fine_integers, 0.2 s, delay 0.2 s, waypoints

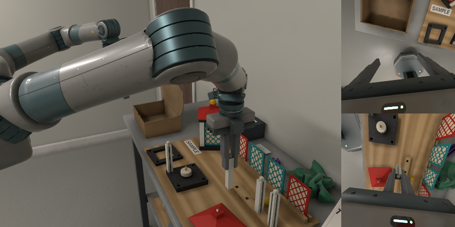R 570 -459 139, 1 -1 -100, 93 -36 1, 17. L 537 121 238, 0 0 -100, 0 -100 0, 128. Base. Camera -9 -923 633, 57 72 -40, 77 -64 -5
57030,-45931,13924,25825,17731,1,1725,53708,12143,23790,-31390,6,23,12800,0,0,0

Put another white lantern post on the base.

50786,-35791,14256,25908,17771,-26,13,53733,12234,23765,-31401,7,4,12800,0,0,-1
